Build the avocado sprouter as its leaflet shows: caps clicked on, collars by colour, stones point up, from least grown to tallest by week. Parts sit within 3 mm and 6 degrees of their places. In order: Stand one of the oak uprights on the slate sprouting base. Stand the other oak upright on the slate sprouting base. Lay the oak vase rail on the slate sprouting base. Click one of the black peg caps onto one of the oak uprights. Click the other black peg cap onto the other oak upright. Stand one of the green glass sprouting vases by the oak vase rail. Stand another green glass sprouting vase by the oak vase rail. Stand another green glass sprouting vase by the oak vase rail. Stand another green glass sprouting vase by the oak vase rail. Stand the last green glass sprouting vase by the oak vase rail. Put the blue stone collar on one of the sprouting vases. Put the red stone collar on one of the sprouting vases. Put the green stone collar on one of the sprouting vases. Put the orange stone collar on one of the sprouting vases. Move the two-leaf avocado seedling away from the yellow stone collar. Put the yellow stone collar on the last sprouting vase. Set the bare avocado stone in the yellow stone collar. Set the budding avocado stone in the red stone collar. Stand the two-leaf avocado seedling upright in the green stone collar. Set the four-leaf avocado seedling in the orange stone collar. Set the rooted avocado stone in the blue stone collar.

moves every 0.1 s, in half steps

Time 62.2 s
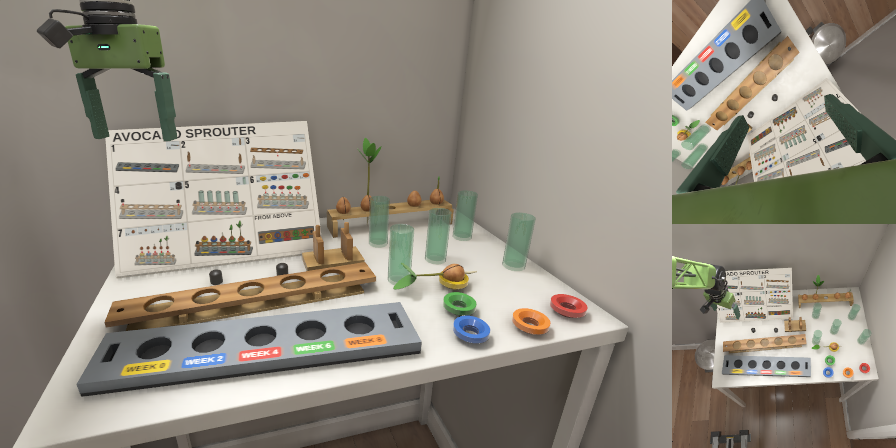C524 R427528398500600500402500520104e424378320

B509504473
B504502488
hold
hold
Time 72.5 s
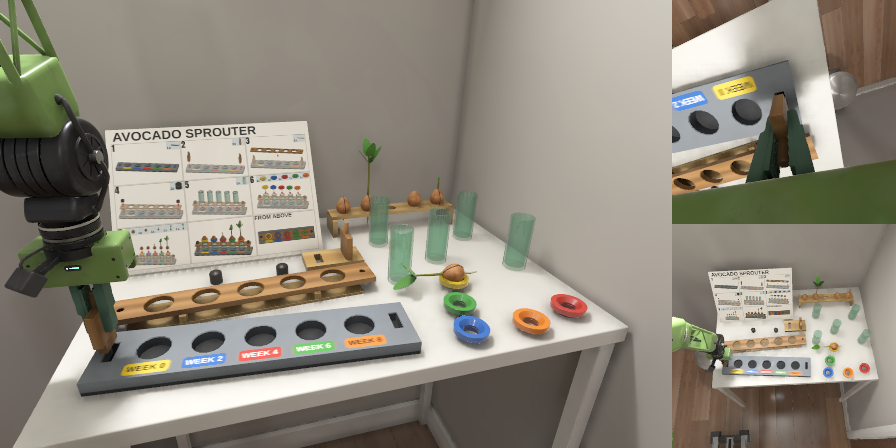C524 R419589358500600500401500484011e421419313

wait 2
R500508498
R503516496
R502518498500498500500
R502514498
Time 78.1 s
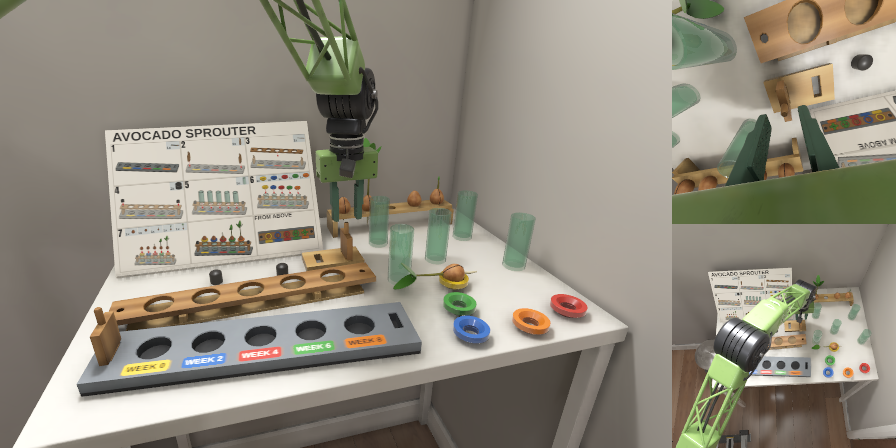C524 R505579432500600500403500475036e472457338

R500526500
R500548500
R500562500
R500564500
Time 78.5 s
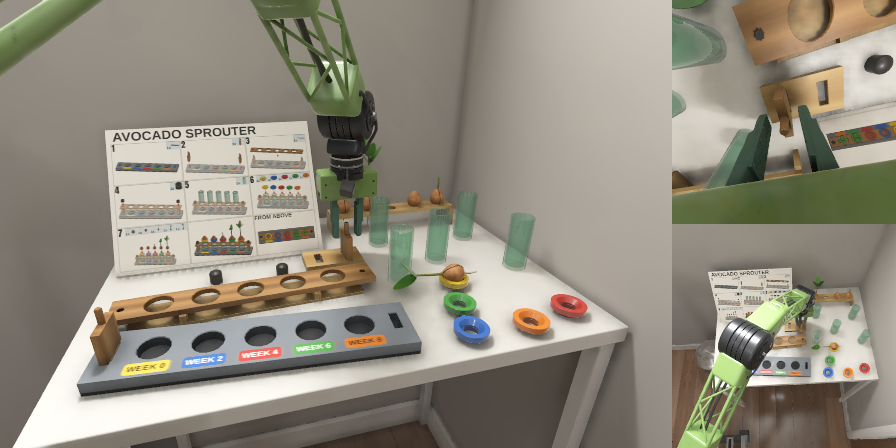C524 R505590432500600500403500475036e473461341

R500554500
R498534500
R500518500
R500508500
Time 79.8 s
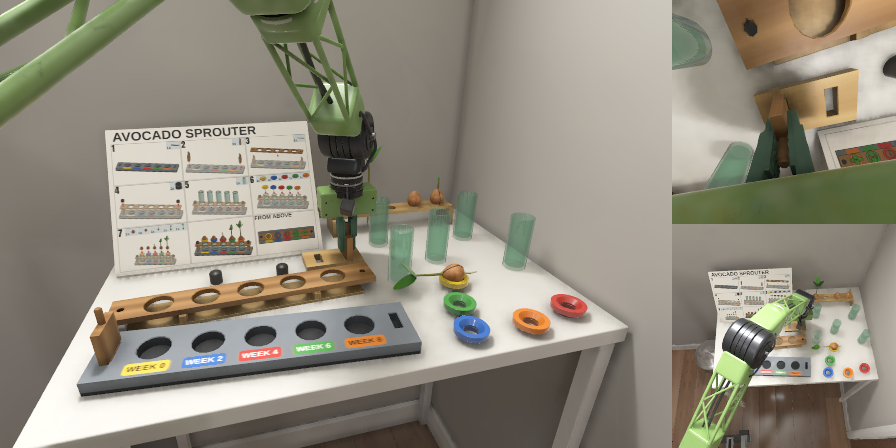C524 R505597432500600500403500475011e474466343

R500480500
R501462494
R508452471500502500500
R518456446
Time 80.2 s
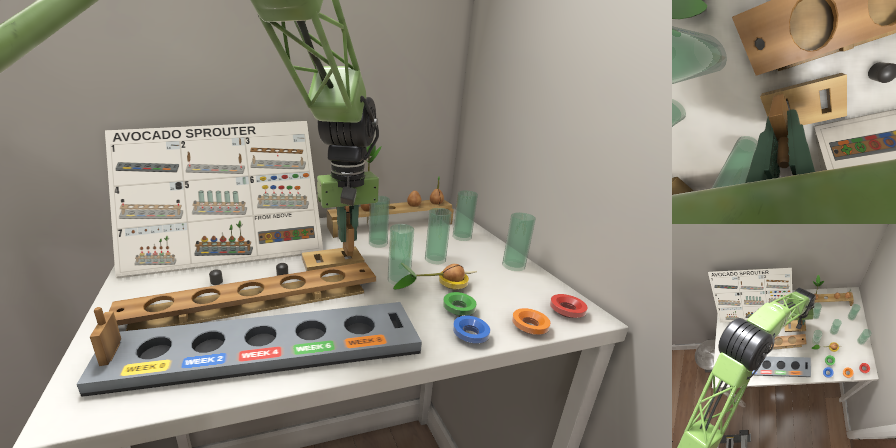C524 R506590428500600500403500476011e473461340

R526468419500504502500
R530484401
R533494394498504500500
R534494392498506500500
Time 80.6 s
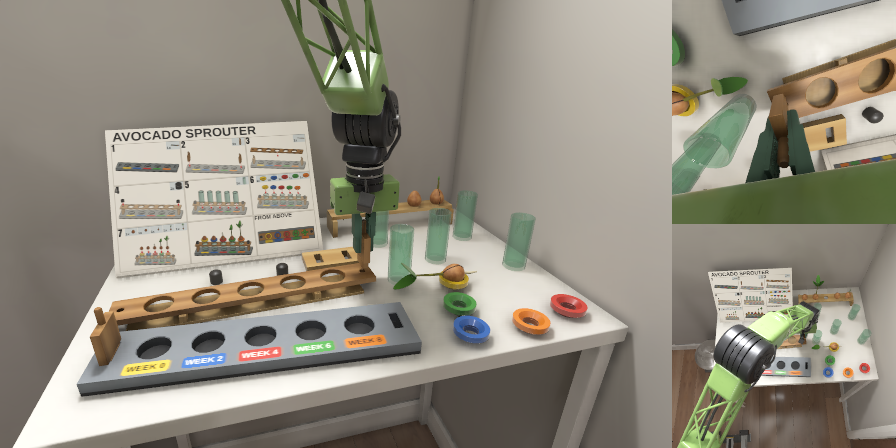C524 R512586406500600500402500479011e478447328

R533494394498506500500
R535494394500506500500
R533496396
R531500399498504500500
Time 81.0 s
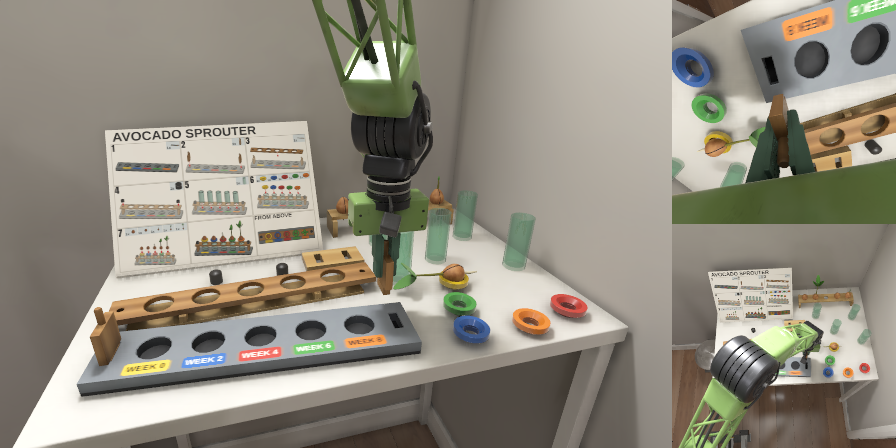C524 R520585383500600501402500483011e483437316

R525516427
R514528456
R507522481
R501508492
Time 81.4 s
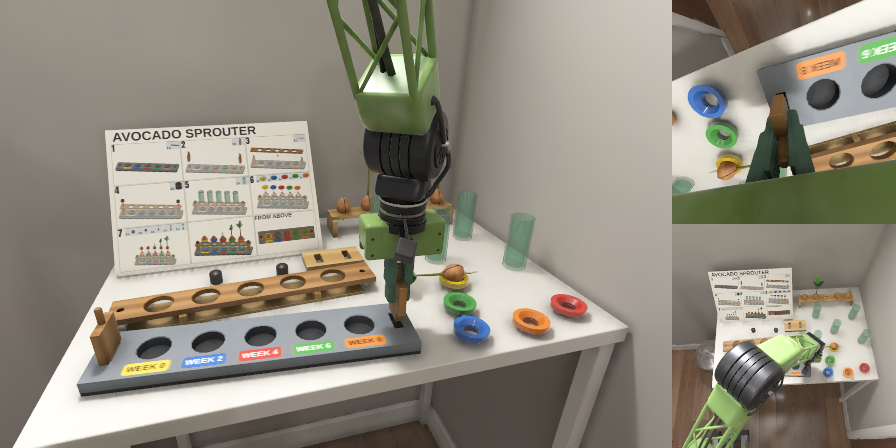C524 R522590374500600500401500484011e487435313

hold
hold
hold
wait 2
R502506500
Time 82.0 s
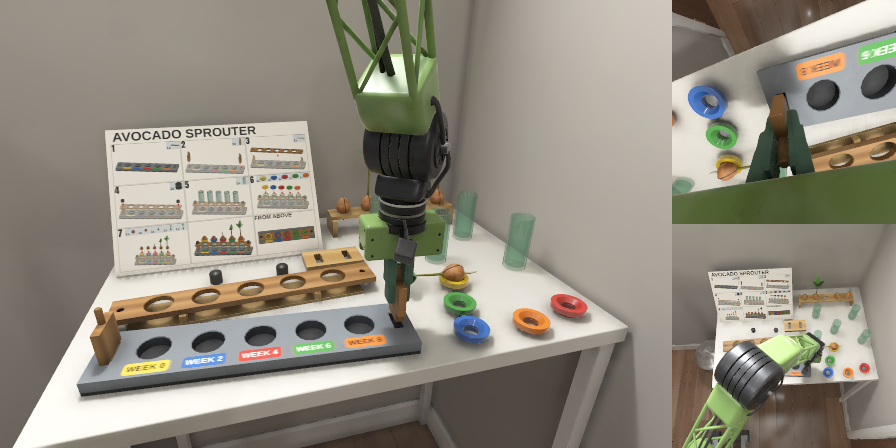C524 R522590374500600500401500484011e487435313

R502514500
R502516500
R500514500
R500516500
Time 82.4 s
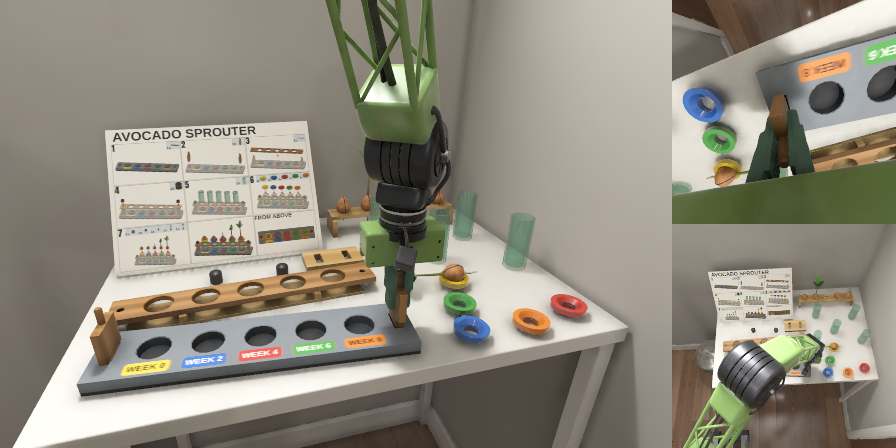C524 R523593374500600500401500484011e488437314

R500520500
R500516500
R500510500
R500506500
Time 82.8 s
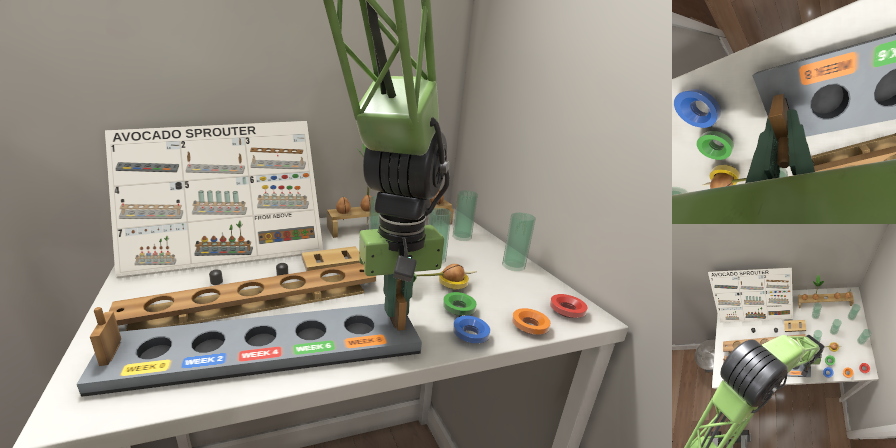C524 R523596374500600500401500484011e489439316

R500506500
hold
hold
R500506500500500500515
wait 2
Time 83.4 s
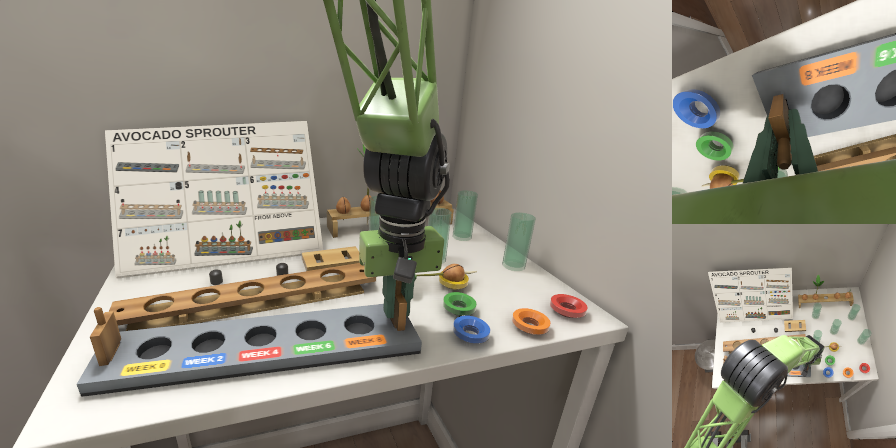C524 R523597374500600500401500484019e489439316

hold
hold
hold
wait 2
R500484500
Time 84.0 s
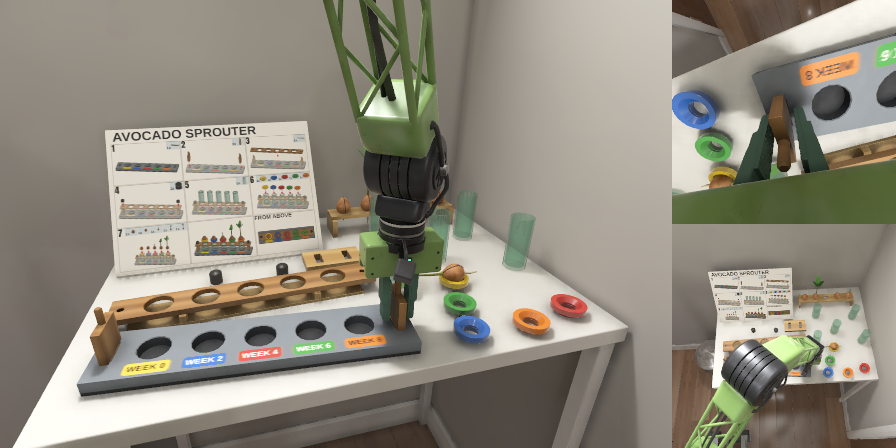C524 R523597374500600500401500484026e489439316

R500468500
R500458500
R500458502
R500446500
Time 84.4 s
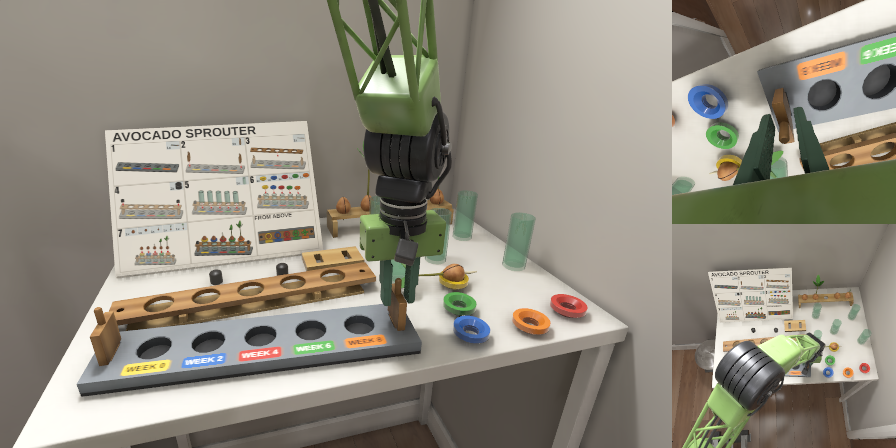C524 R523589374500600500401500484026e487435312

R496438501500504500500
R472440510500518500500
R443456518498532500511
R428480524498546500500
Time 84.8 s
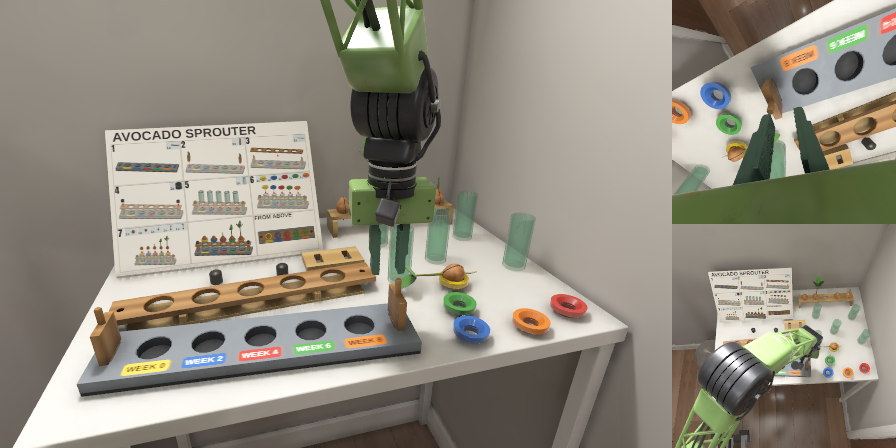C524 R516577376500600500400500496028e480427308

R426502526500556500523
R426516526500560502500
R424518525500560502522
R426520526500560500500
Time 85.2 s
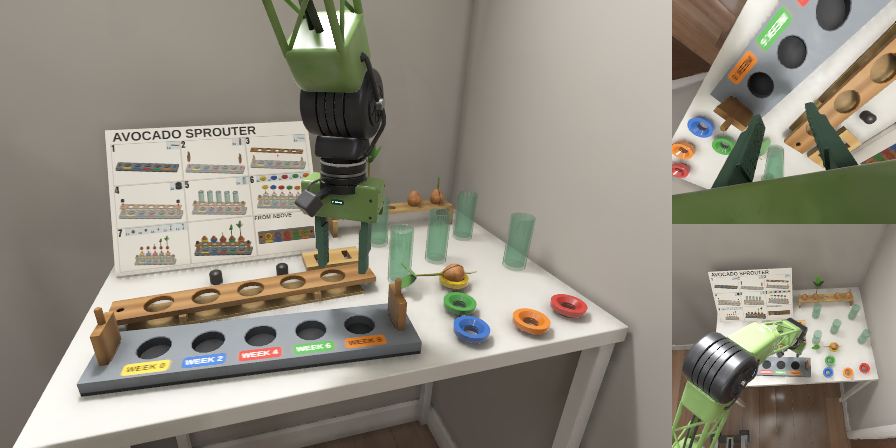C524 R500578382500600500408500539058e471428313

R426522524502560500520
R426522524502560500500
R426520524500560500500
R426520526500560500500
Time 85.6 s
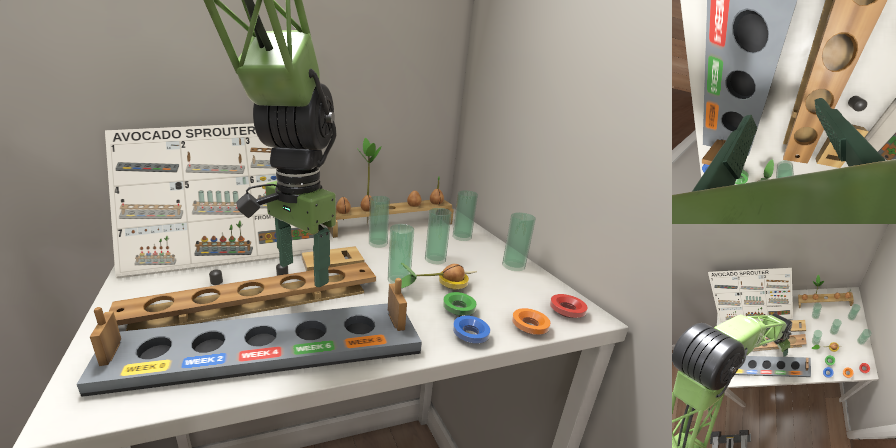C524 R484583388500600500435500576078e462430319

R428520526500558500500
R426522526500552500500
R428522524500542500500
R441518520502524500500
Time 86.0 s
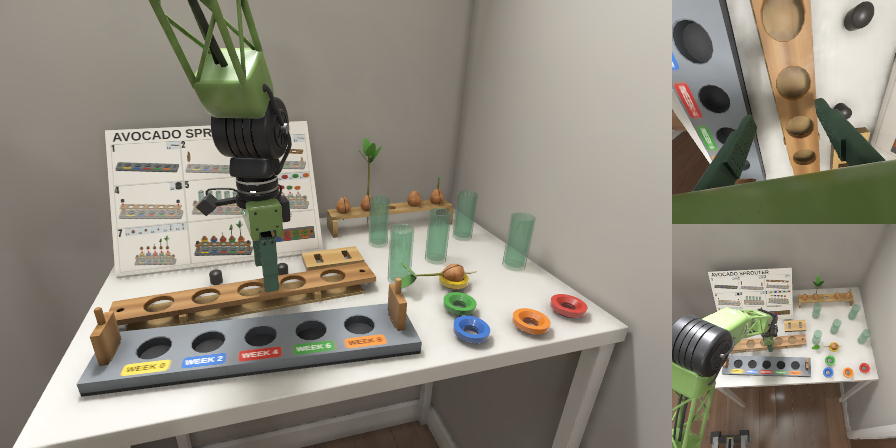C524 R468588393501600500469501595078e452433324

R458512514
R477506507
R492502503
hold
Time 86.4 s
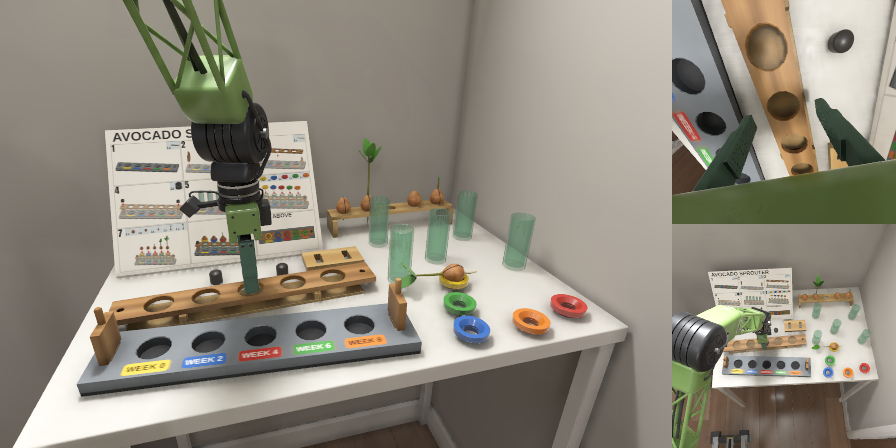C524 R462589395500600500472500596078e448434326

hold
hold
R500500500
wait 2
R500514500
R500528498
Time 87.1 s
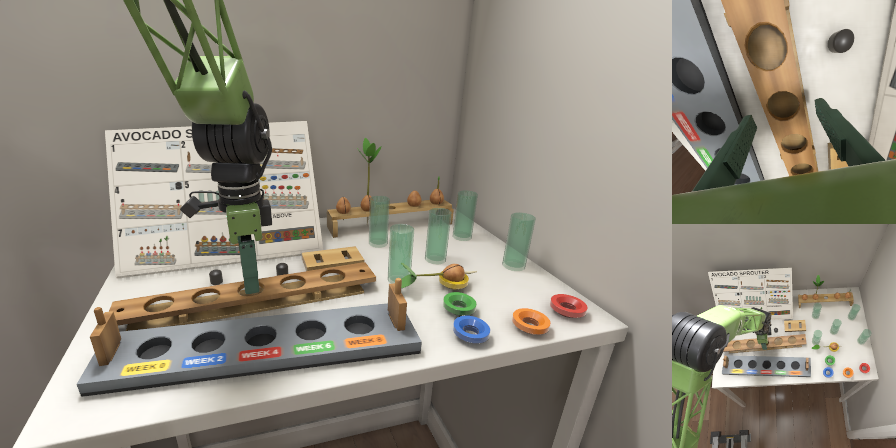C524 R462590395500600501472499596078e448435327

R500538500
R500536500
R500530500
R500522500
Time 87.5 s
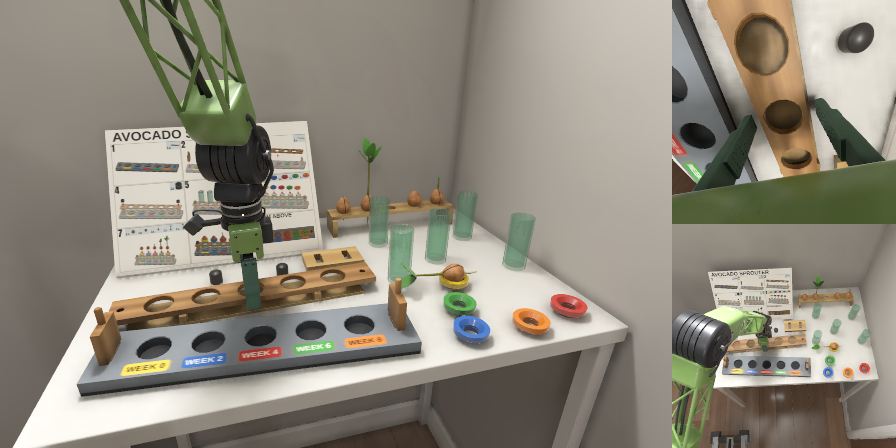C524 R462598395500600500472500596078e449439331

hold
R500502500
R500498500500500500467
R500500500
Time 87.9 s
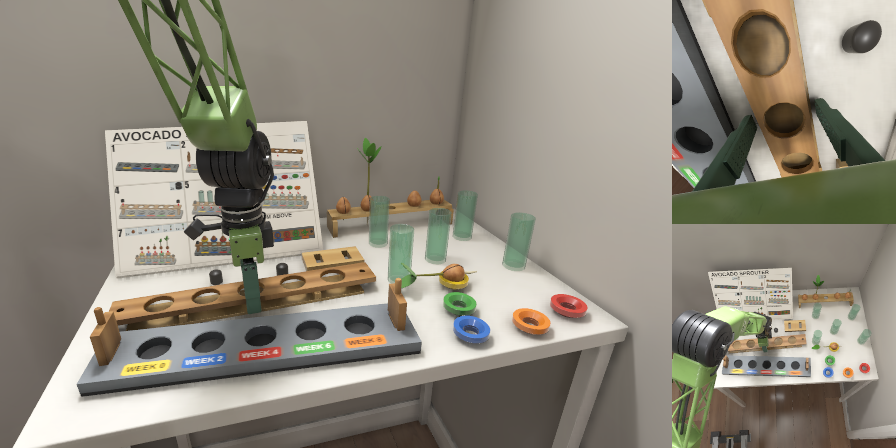C524 R462599395500600500472500596075e449440331

hold
hold
hold
hold
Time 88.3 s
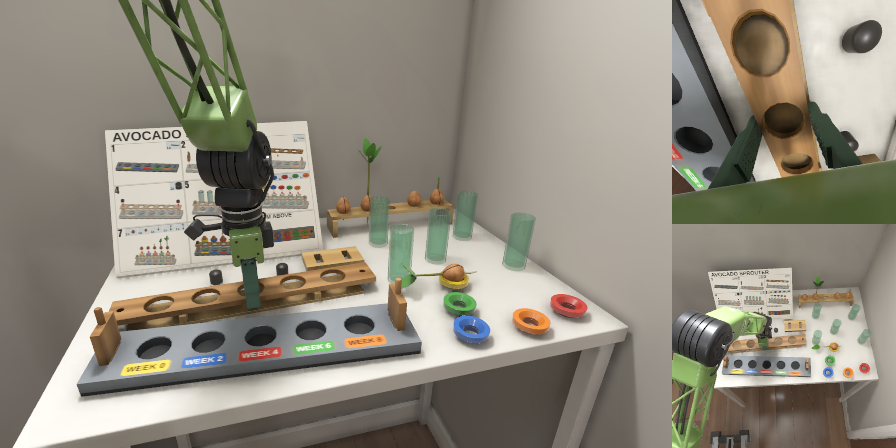C524 R462599395500600500472500596058e449440331

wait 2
R500490500
R500478500
R501458494500502500500
R504442488500504500500
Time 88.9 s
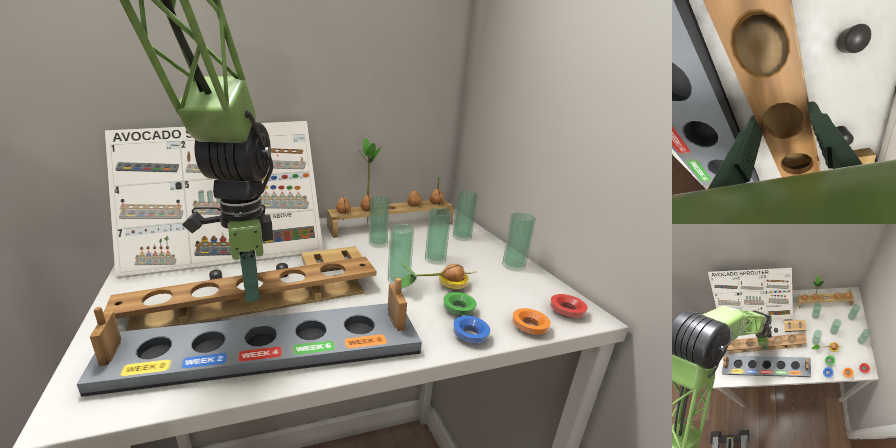C524 R462595395500600500472500596058e449437329

R510430469500506500500
R517428450498508500500
R522438432498510500500
R525452423500510500500
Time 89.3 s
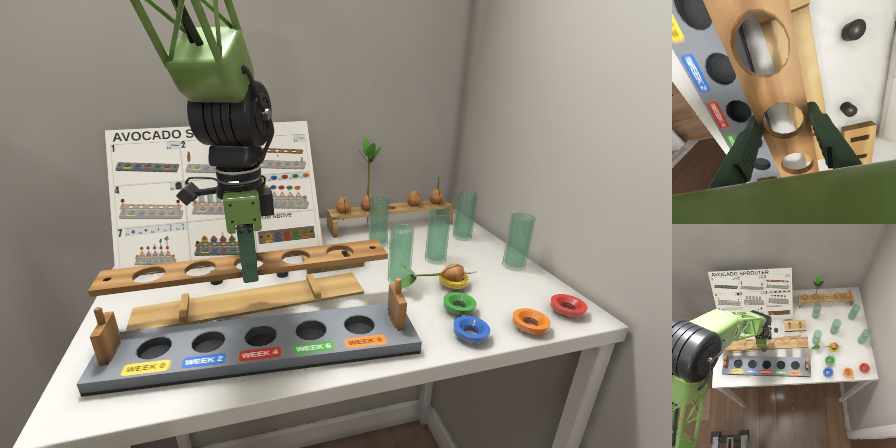C524 R465580385501600500478500598058e450425317

R528468417500510500500
R526478419498508500500
R519496440498504500500
R514510462
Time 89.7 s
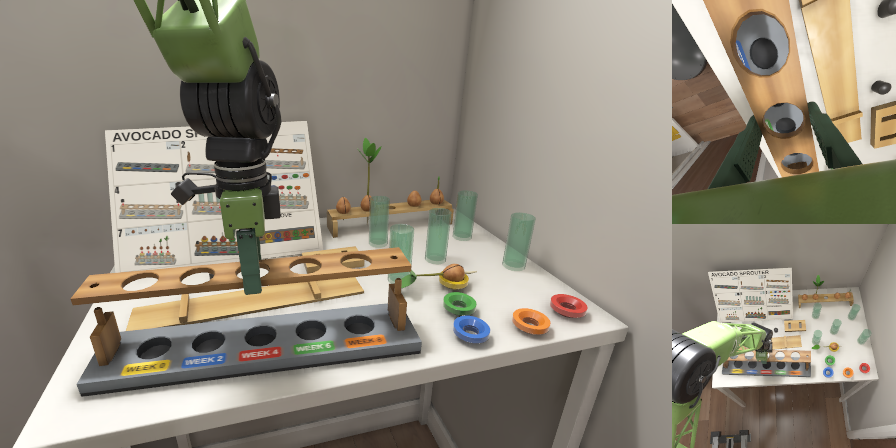C524 R470575370501600500483500599058e453417306

R507514481
hold
hold
hold
hold
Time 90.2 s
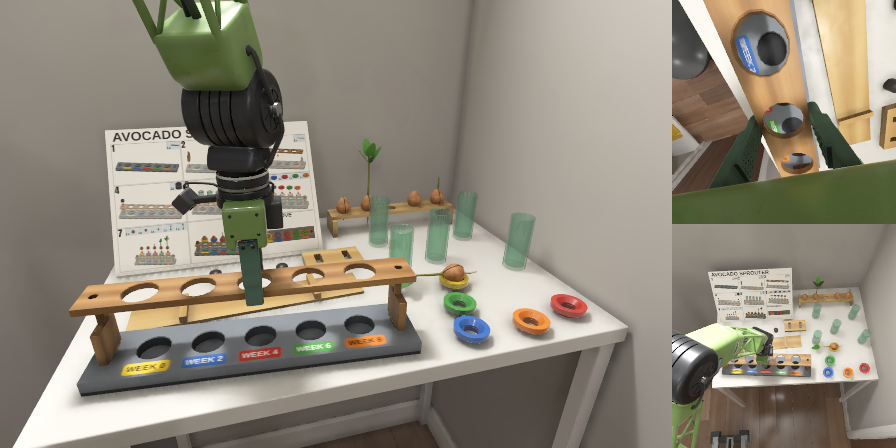C524 R471577366501600500483500599058e454417306

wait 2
R500506500
R502514500
R502516500
R500514500
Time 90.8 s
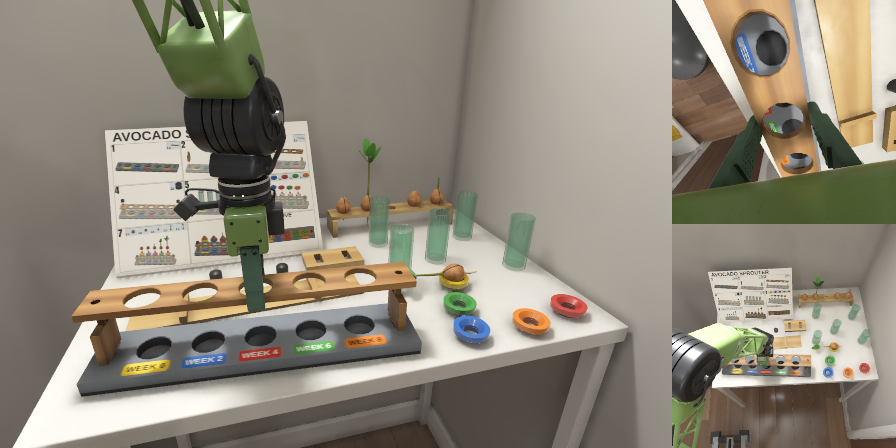C524 R471580366501600500483500599058e454418308

R500516500
R500520500
R500520500
R500518500
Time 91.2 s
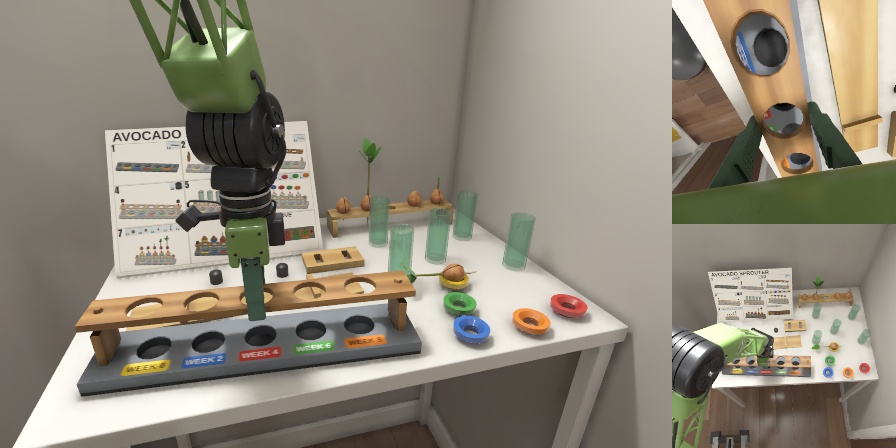C524 R471584366501600500484500599058e455421310

R500514500
R500508500
R500504500
hold
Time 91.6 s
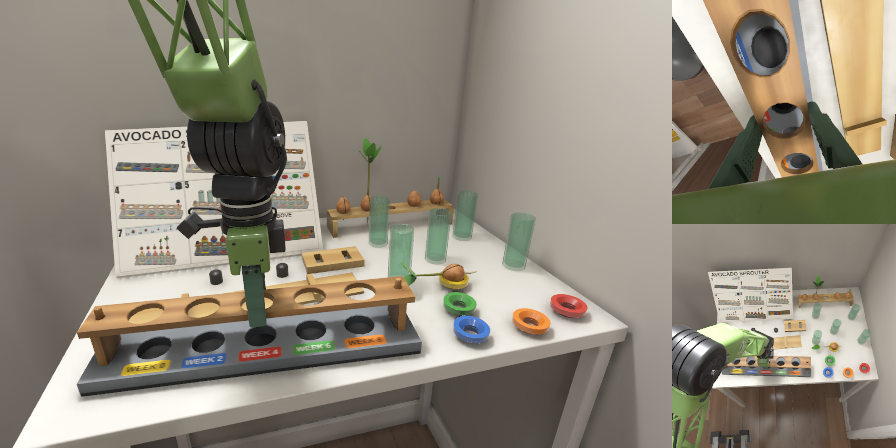C524 R471586366500600500484500599058e455422312

hold
R500504500500500500516
hold
hold
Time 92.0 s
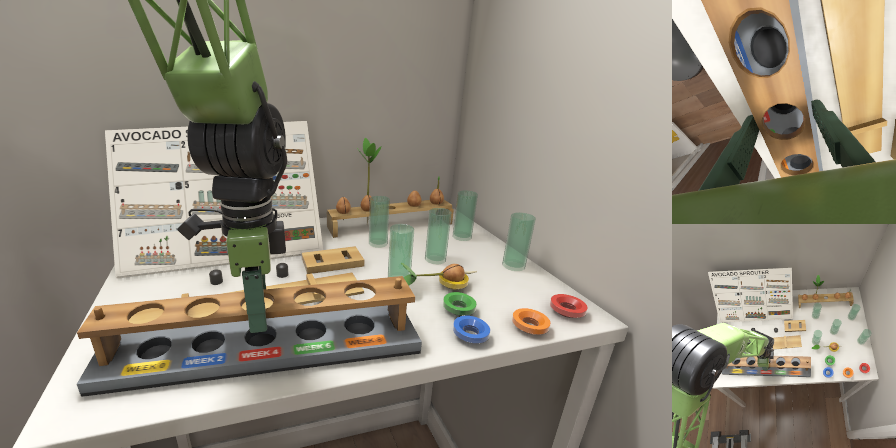C524 R471587366500600500484500599070e456422312

hold
hold
hold
R500480500
R499462504
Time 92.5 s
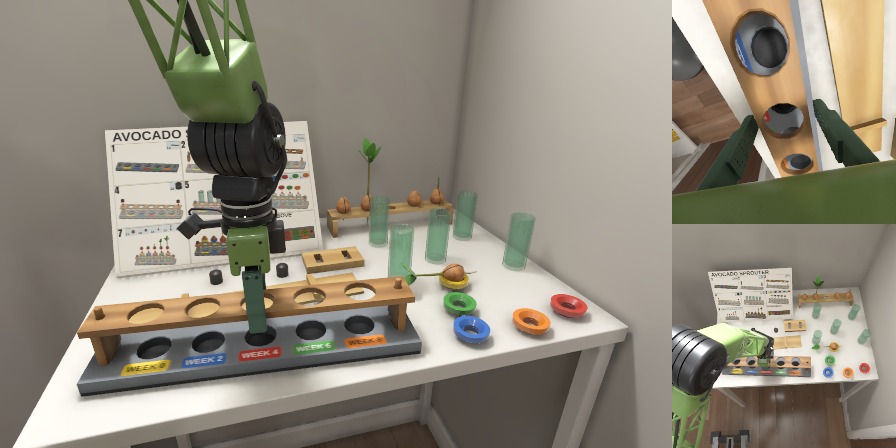C524 R471586366500600500484500599074e455421311

R501454524
R501462551500498500489
R501484577500496500500
R501504593500496500478
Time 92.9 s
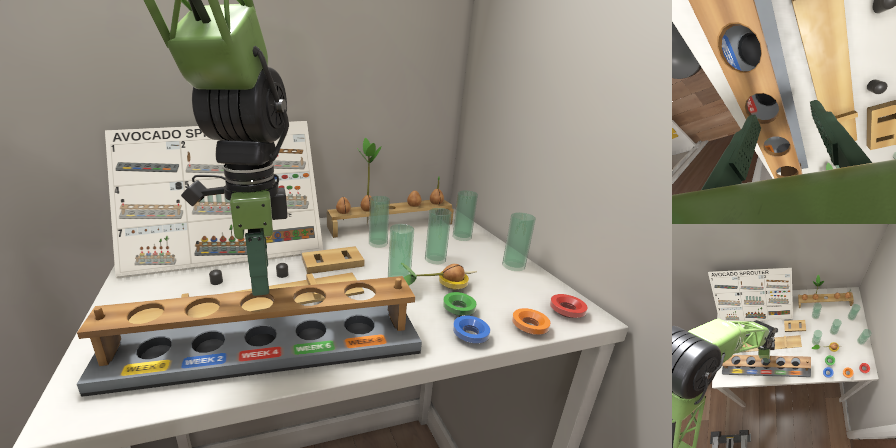C524 R472577376501600500482500598063e454420311

R500522601500496502500
R500526601500494500487
R502528599502494500500
R502532597502496500500
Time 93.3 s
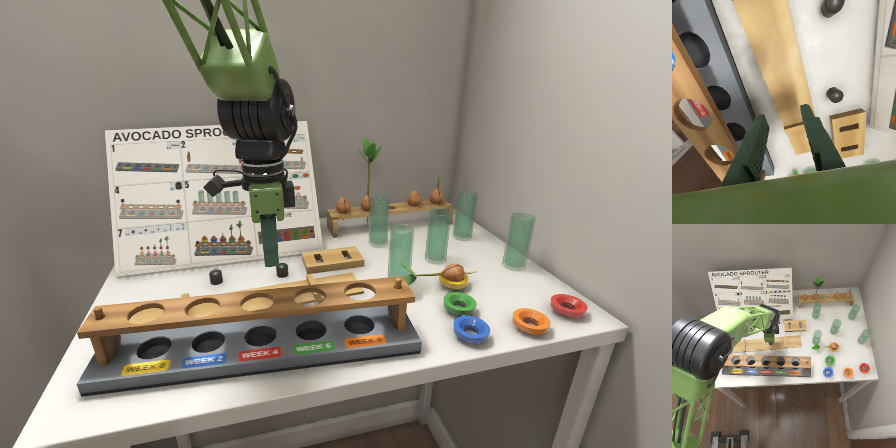C524 R472582398500600500478500598042e454433323

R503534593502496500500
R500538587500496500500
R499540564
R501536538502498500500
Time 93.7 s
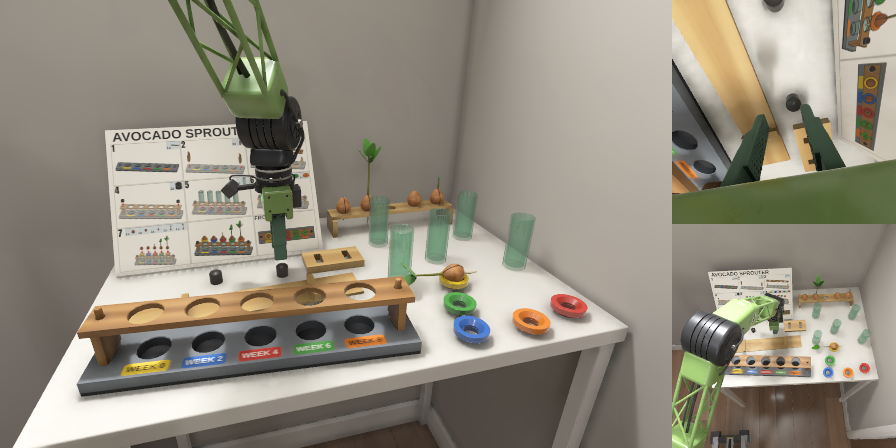C524 R472590416500600499476501597042e454446335

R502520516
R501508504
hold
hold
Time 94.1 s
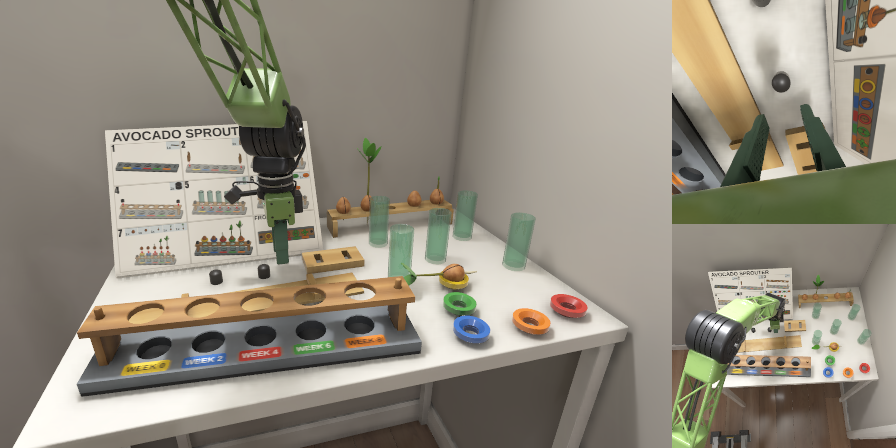C524 R472593418500600500475500597042e454449337

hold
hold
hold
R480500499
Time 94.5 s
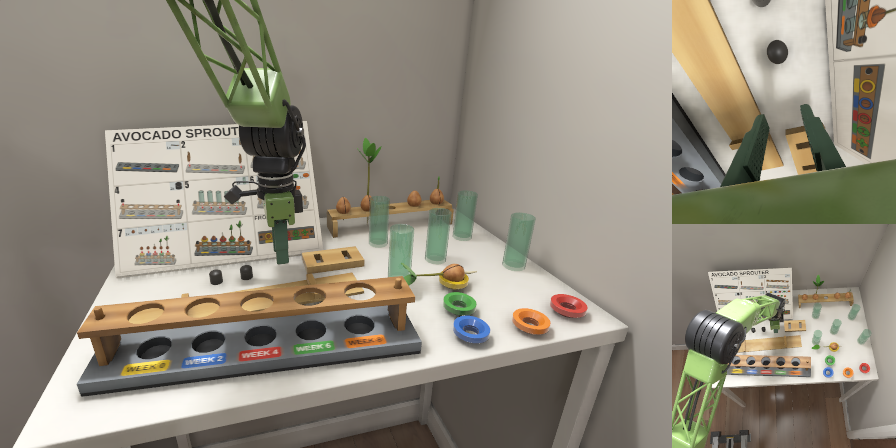C524 R472593418500600500475500597042e454449337

R460500496
R452500495
R458500494
R474500496
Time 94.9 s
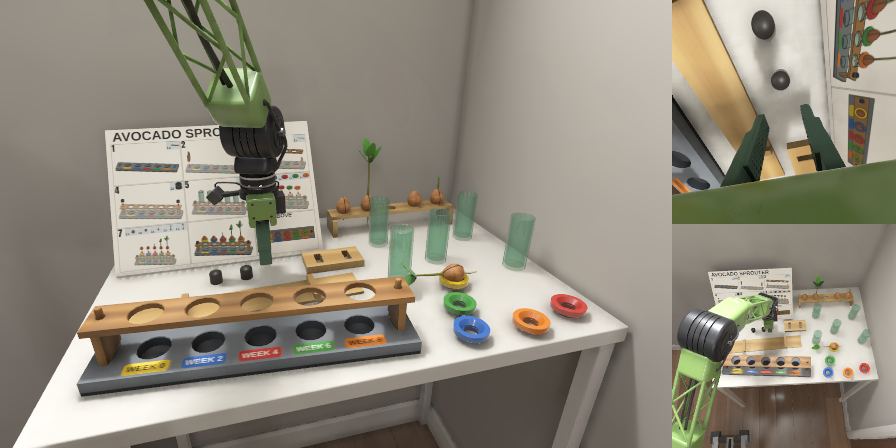C524 R464593417500600500475500597042e449447337

R490500499
hold
hold
hold
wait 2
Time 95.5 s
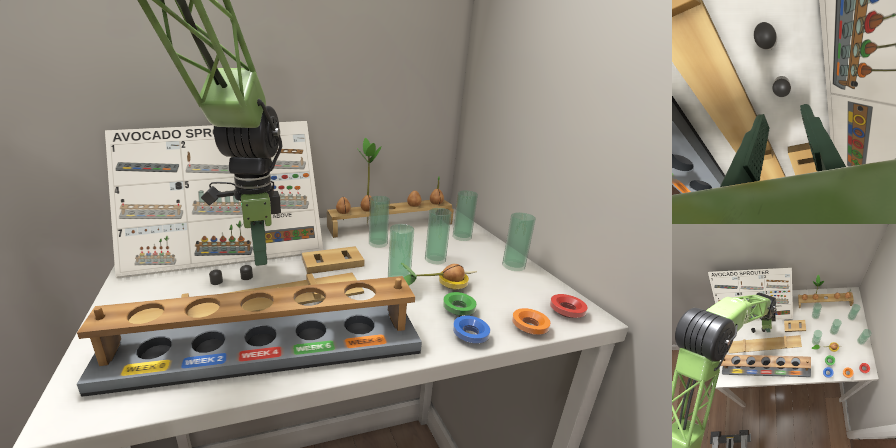C524 R462593417500600500475500597042e448447337

R484500498
R470500498
R464498497
R472500498
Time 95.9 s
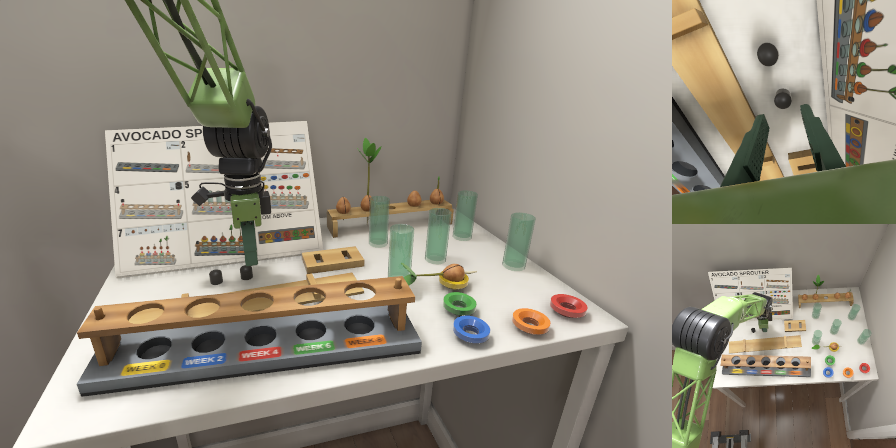C524 R457593416500600500475500597042e445446337

R484500498
R492500499
R498498500
hold
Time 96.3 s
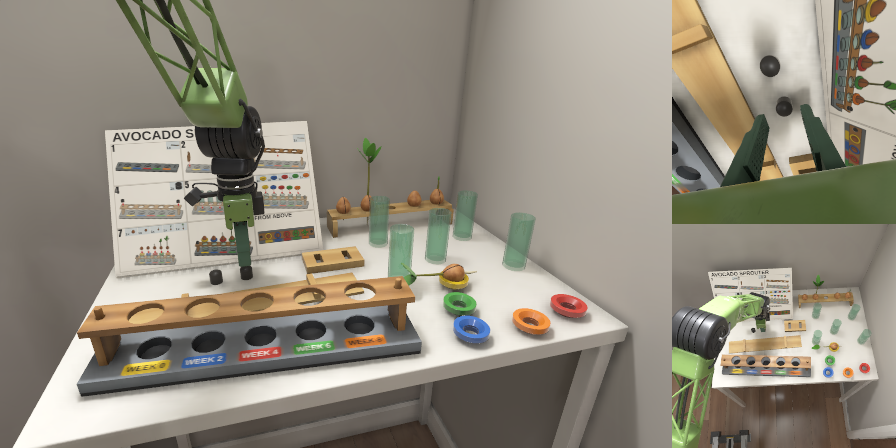C524 R455593416500600500475500597042e444446337

hold
hold
hold
R500514500
R500528500
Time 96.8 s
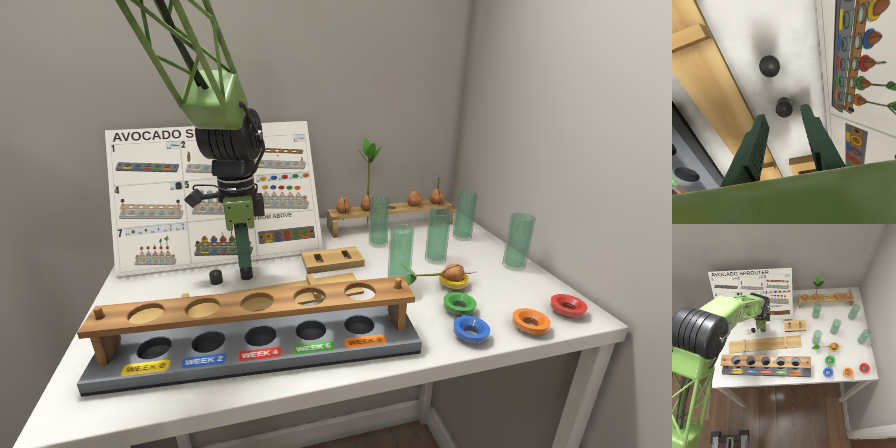C524 R455595416500600500475500597042e444447337

R500538502
R500538500
R500532500
R500522500
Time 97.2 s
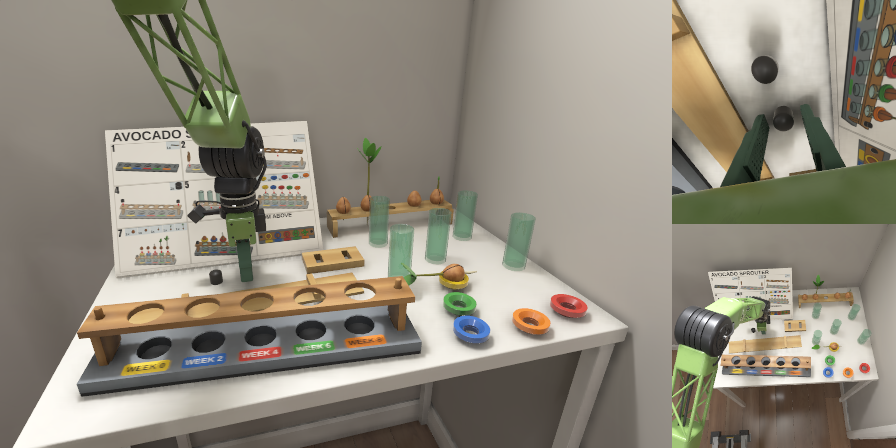C524 R455602416500600500475500597042e444451341

hold
hold
R500500500500500498469
hold
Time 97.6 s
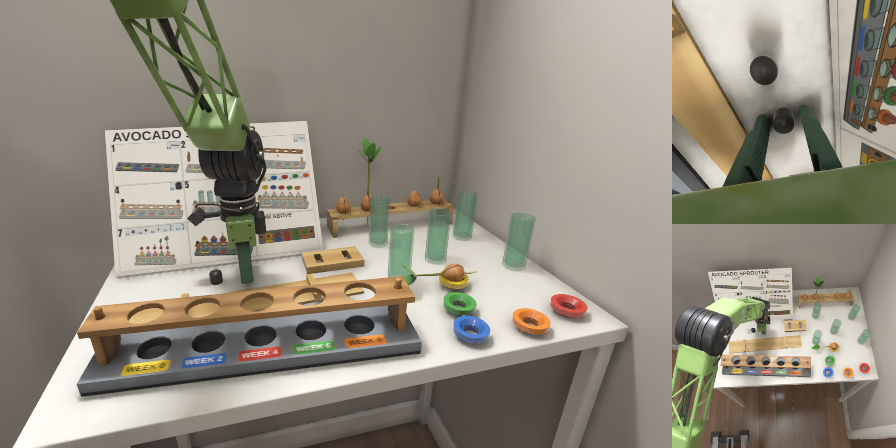C524 R455603416500600500475500597034e444452341

hold
hold
hold
hold
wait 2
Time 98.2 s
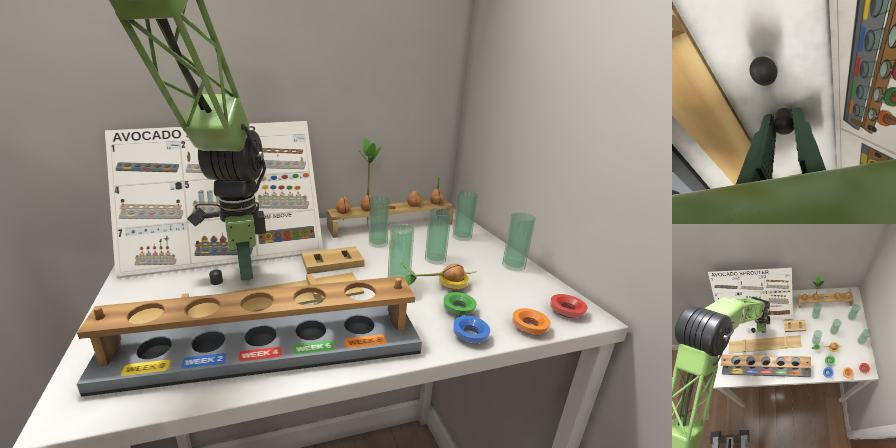C524 R455603416501600500475500597022e444452341

R509488493
R522474487
R544466472
R564466461500498500500
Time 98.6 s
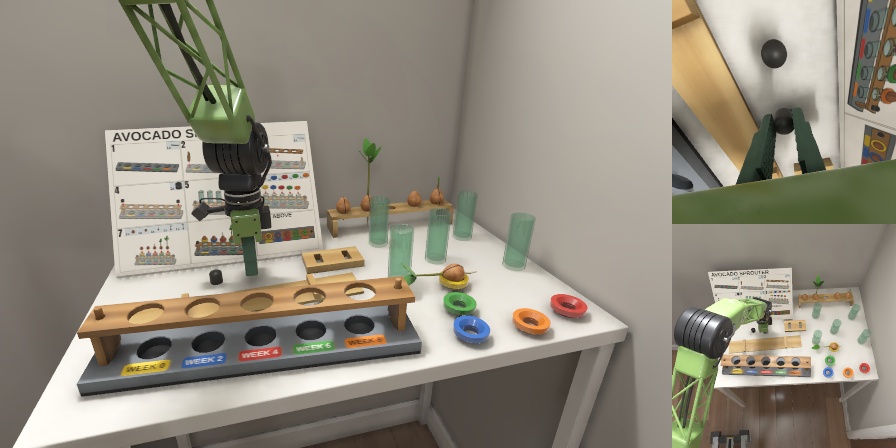C524 R458599414501600500475500597022e447448338

R577464452
R582466451500498500500
R582466451498496500500
R582466449498496500500
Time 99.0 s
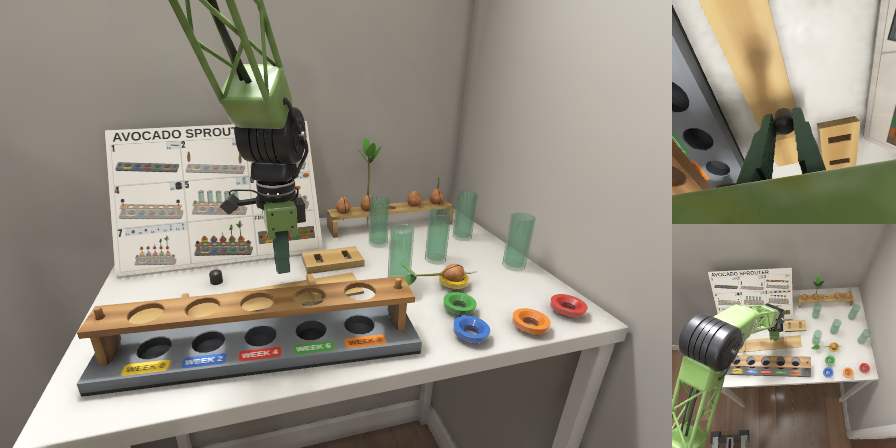C524 R477591402500600500473500596022e458440329

R582462449500496500500
R582464449500496500500
R582464451
R582466449498496500500
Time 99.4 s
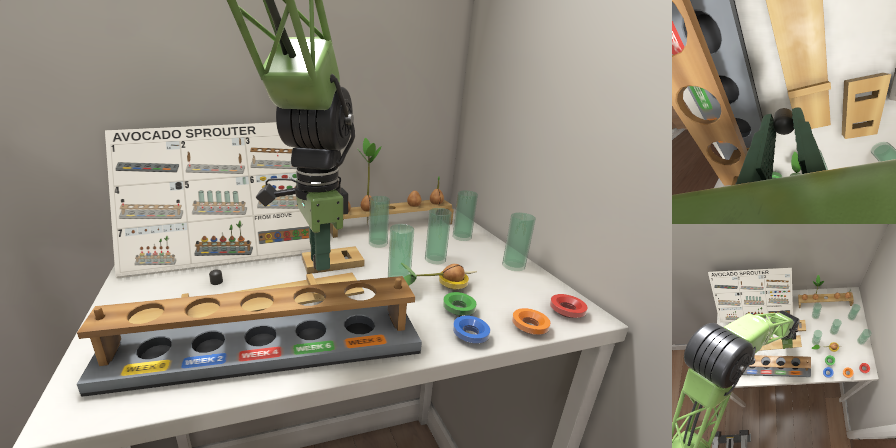C524 R495583391500600501471499596022e468433320

R582466449
R582466449500498498500
R582472451500498498500
R577478454500496500500
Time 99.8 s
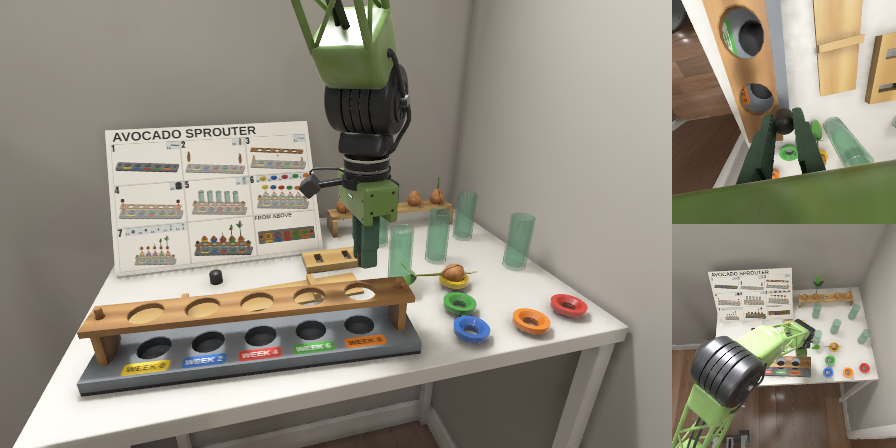C524 R513576380501600501468500595022e478428310

R560496464
R540508475
R520510489
R507504495
